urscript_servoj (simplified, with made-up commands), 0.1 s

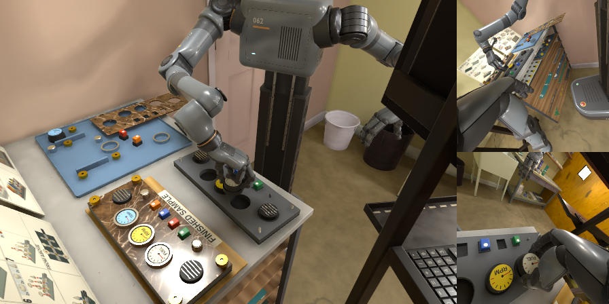R joints 55 23 -47 79 85 -77 -53, 565 49 968, 0 0 -100, -26 97 0, 42, tips 17 16 124, 26 75 125, 6 75 125, -14 43 56. L joints -56 34 50 143 100 -89 -65, 201 401 1002, 0 0 -100, -50 87 0, 96, tips 17 13 122, 29 -106 123, 6 -107 125, -18 -107 121. Torso joints 737. Base. Camera 1136 294 1533, -73 -33 -60, -43 90 1
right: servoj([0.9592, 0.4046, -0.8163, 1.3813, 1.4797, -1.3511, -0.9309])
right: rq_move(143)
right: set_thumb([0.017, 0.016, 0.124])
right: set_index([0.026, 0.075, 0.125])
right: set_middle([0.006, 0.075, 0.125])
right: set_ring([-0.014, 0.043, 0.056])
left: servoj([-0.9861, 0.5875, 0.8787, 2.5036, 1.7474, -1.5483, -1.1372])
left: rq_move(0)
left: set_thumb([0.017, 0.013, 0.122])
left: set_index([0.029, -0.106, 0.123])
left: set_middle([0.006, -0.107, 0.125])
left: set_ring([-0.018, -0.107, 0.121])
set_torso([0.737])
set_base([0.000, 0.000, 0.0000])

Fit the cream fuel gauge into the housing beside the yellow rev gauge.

right: servoj([1.0137, 0.3326, -0.8282, 1.2488, 1.5148, -1.3846, -1.0609])
right: rq_move(181)
right: set_thumb([0.019, 0.036, 0.121])
right: set_index([0.025, 0.066, 0.124])
right: set_middle([0.006, 0.066, 0.122])
left: servoj([-0.9863, 0.5873, 0.8790, 2.5038, 1.7483, -1.5486, -1.1371])
set_base([0.000, 0.000, -0.0001])
